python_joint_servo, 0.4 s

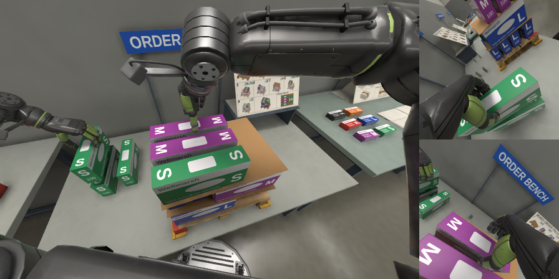R joints 119 9 -89 103 84 -75 74, 405 111 408, 0 1 -100, 90 43 1, 65, tips 14 6 125, 21 87 126, 4 86 126, -13 88 122, -26 84 110. L joints 83 84 -86 65 127 -84 -88, 393 552 227, 0 0 -100, -42 91 0, 46, tips 16 -17 124, 21 -78 125, 4 -78 125, -12 -77 122, -28 -86 110. Torso joints 408. Base. Camera 102 16 656, 67 9 -73, 14 -99 0
right.servo_j([2.082, 0.156, -1.560, 1.797, 1.461, -1.312, 1.284])
right.gripper.move(0.065)
right.move_thumb(0.014, 0.006, 0.125)
right.move_index(0.021, 0.087, 0.126)
right.move_middle(0.004, 0.086, 0.126)
right.move_ring(-0.013, 0.088, 0.122)
right.move_little(-0.026, 0.084, 0.110)
left.servo_j([1.449, 1.466, -1.501, 1.129, 2.224, -1.475, -1.531])
left.gripper.move(0.046)
left.move_thumb(0.016, -0.017, 0.124)
left.move_index(0.021, -0.078, 0.125)
left.move_middle(0.004, -0.078, 0.125)
left.move_ring(-0.012, -0.077, 0.122)
left.move_little(-0.028, -0.086, 0.110)
torso.move(0.408)
base.move(0.000, 0.000, 0.000)

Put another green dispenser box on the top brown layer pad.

right.servo_j([2.117, 0.419, -1.514, 1.948, 1.550, -1.340, 1.170])
right.gripper.move(0.069)
right.move_thumb(0.015, 0.005, 0.125)
right.move_index(0.021, 0.088, 0.126)
right.move_middle(0.004, 0.088, 0.125)
right.move_ring(-0.013, 0.089, 0.122)
right.move_little(-0.027, 0.091, 0.108)
left.servo_j([1.621, 1.439, -1.375, 1.193, 2.103, -1.597, -1.219])
left.gripper.move(0.032)
left.move_thumb(0.016, -0.051, 0.114)
left.move_index(0.020, -0.058, 0.121)
left.move_middle(0.005, -0.067, 0.123)
left.move_ring(-0.012, -0.072, 0.121)
left.move_little(-0.028, -0.087, 0.110)
